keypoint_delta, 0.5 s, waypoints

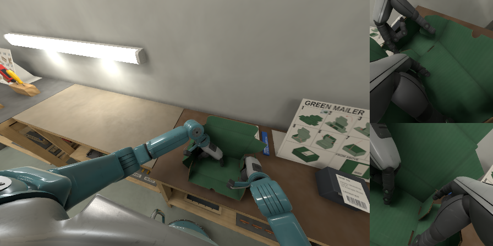R 248 526 215, 1 98 21, 43 -19 88, 70, tips 15 -13 123, 15 101 125, 6 43 74. L 130 573 276, 0 100 0, -95 0 31, 66, tips 16 8 122, 15 -102 125, 7 -44 74. Base. Head 19 47. Camera 587, 0 73 69, 100 0 0

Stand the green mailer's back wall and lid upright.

R519498521466479457455525436t499499500i501488502m500500500 L502510501501496497472504507t500499500i500512502m500500500 B500500500
